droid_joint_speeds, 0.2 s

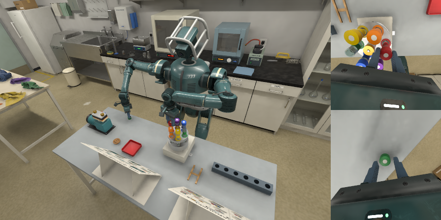R joints 76 100 -110 117 -105 59 -115, 262 -466 35, 0 -1 -100, -69 -72 0, 41. L joints 103 23 -93 109 -79 88 -109, 381 32 247, 0 0 -100, -26 -97 0, 30. Torso joints 384. Base. Camera 1011 416 943, -65 -43 -63, -49 87 -8

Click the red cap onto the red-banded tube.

[-0.12, -0.18, -0.12, -0.15, -0.08, -0.24, 0.10, 0.63, -0.03, 0.02, -0.02, 0.03, -0.04, -0.02, 0.01, 0.99, 0.000, 0.000, 0.000, 0.00]
